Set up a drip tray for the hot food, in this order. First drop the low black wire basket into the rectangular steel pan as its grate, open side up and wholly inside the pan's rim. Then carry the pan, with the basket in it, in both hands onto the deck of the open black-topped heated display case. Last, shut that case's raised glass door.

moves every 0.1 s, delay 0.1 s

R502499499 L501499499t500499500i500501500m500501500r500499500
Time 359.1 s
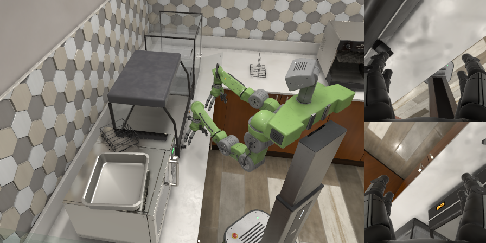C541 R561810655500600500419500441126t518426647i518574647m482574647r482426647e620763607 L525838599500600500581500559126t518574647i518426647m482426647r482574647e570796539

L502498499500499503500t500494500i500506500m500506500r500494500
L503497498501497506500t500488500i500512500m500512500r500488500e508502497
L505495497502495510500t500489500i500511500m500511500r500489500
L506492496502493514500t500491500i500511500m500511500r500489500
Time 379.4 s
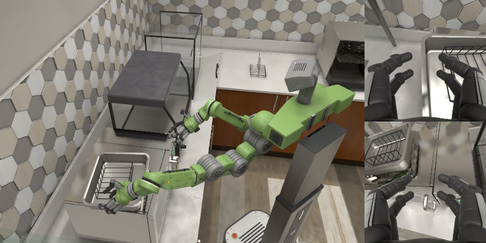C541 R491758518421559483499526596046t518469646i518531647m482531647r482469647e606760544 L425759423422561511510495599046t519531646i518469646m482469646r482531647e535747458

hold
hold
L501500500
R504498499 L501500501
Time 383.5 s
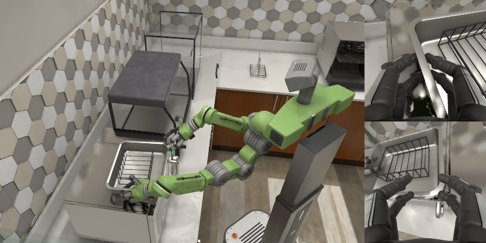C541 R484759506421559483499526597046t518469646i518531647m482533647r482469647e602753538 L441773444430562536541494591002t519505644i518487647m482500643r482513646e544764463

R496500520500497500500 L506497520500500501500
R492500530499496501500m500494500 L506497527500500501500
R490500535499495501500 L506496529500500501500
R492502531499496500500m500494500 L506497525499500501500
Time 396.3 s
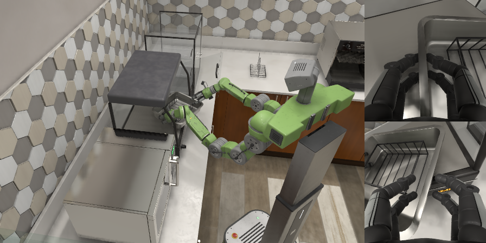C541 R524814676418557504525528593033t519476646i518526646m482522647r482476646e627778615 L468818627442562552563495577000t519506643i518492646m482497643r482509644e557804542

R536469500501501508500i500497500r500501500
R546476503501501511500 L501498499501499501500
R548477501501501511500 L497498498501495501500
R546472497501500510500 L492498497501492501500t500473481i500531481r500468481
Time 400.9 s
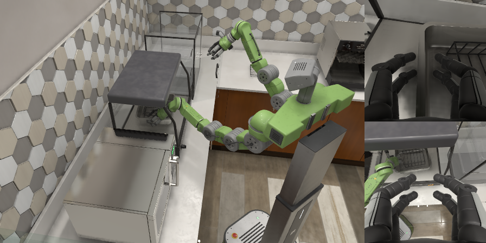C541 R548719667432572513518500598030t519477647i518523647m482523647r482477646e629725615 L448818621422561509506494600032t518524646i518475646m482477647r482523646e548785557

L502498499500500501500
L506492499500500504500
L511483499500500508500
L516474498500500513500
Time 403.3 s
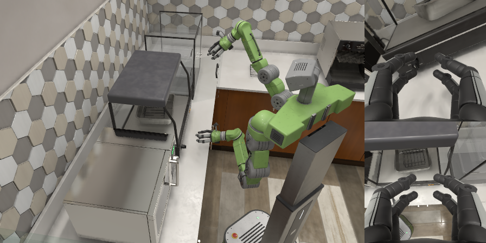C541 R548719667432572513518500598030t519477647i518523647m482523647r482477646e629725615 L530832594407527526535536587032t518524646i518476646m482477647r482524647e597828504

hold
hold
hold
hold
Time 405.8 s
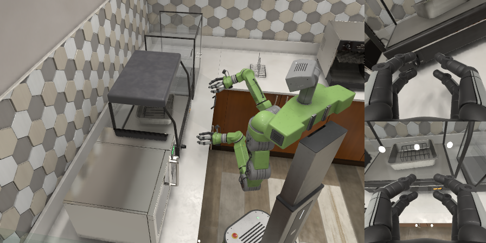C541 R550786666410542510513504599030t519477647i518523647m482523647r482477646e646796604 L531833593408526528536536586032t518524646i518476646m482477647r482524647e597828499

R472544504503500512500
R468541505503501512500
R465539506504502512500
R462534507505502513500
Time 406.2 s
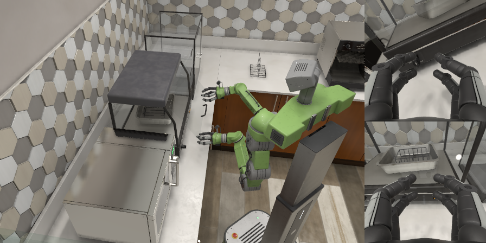C541 R538801668405528512513502599030t519477647i518523647m482522646r482477646e645802602 L531833593408526528536536586032t518524646i518476646m482477647r482524647e597828499

R462530506505502512500
R467523505504502510500
R474516504503502507500m500502501
R481509503503502505500
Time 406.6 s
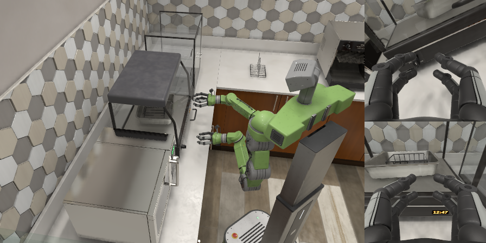C541 R522814672402511515515498599030t519477647i518523647m482522646r482477646e636803605 L531833593408526528536536586032t518524646i518476646m482477647r482524647e597828499

R486506502502502504500m500502501
R488505501502501504500r500500501
R488504501502501503500m500501500
R489504501r500499501
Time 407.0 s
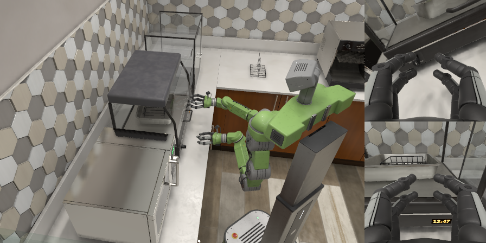C541 R517816673402505517517496598030t519477647i518523647m482523647r482478646e632800606 L532833592408526528536536586032t518524646i518476646m482477647r482524647e597828499

R491503501
R495502500m500499500
hold
hold
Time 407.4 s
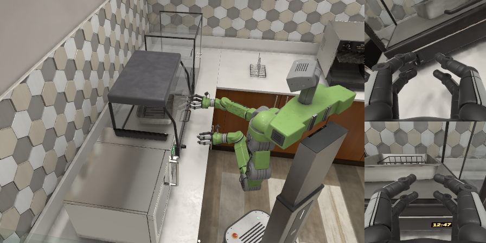C541 R515817673402504517517496598030t519477647i518523647m482523647r482478646e629797609 L532832592408526528536536586032t518524646i518476646m482477647r482524647e597828499

Rr500498502
R497500499
R504499498
R513498496r500497502
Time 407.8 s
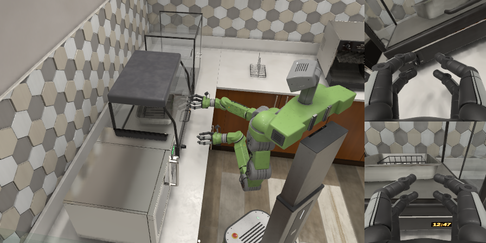C541 R516817673402505517517496598030t519477647i518523647m482523647r482478646e629796609 L532833593408526528536536586032t518524646i518476646m482477647r482524647e597828499

R525494494r500499501
R535491492r500501499
R538491491
R535492493 L502498498
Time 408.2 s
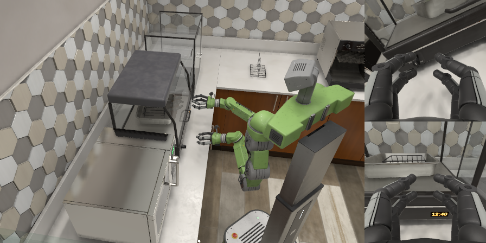C541 R526815671402505518518496598030t519477647i518523647m482523647r482476647e638806603 L531833593408527528536536586032t518524646i518476646m482477647r482524647e597828499

R526495495
R516497497 L499500500
R507498498
L500500500
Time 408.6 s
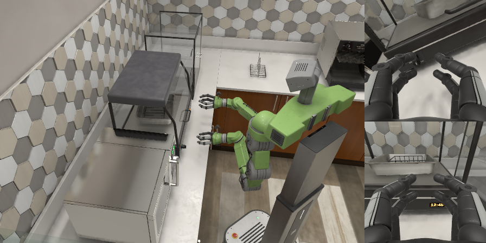C541 R536814669402505518518496598030t519477647i518523647m482523647r482477647e646812598 L531833593408526528536536586032t518524646i518476646m482477647r482524647e597828499

hold
hold
hold
hold
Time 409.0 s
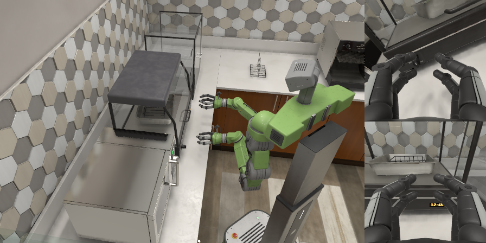C541 R536813669402505518518496598030t519477647i518523647m482523647r482477647e646812598 L531833593408526528536536586032t518524646i518476646m482477647r482524647e597828499

hold
hold
hold
hold
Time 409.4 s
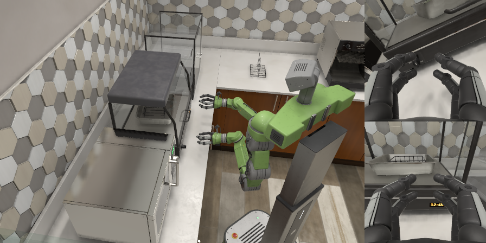C541 R536813669402505518518496598030t519477647i518523647m482523647r482477647e646812598 L531833593408526528536536586032t518524646i518476646m482477647r482524647e597828499

hold
hold
hold
hold
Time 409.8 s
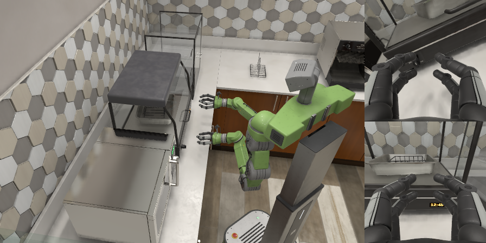C541 R536813669402505518518496598030t519477647i518523647m482523647r482477647e646812598 L531833593408526528536536586032t518524646i518476646m482477647r482524647e597828499

done
